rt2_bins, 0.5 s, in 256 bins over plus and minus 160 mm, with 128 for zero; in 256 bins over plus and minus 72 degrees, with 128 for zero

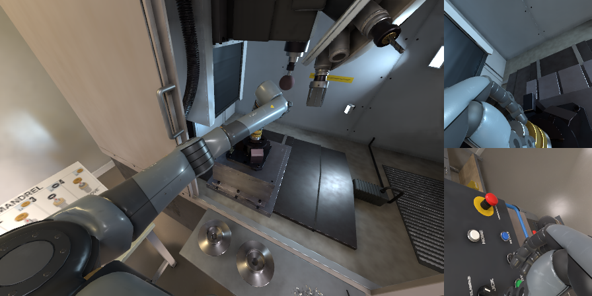R 132 -815 441, 98 -3 -19, -16 -64 -75, 27, tips 16 25 124, 25 68 125, 6 68 125, -14 68 121. L 788 73 410, 0 0 -100, -96 -29 0, 22, tips 22 -26 123, 25 -60 124, 6 -70 124, -14 -60 121. Base. Head 20 40. Camera 132 29 795, 72 26 -64, 34 -94 0

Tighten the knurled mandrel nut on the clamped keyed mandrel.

0 128 128 128 128 128 128 184 128 128 128 128 128 128 128 128 128 128 128 128 125 128 128 128 127 93 246 130 128 128 128 128 128 128 128 129 128 128 128 128 128 128 128 128
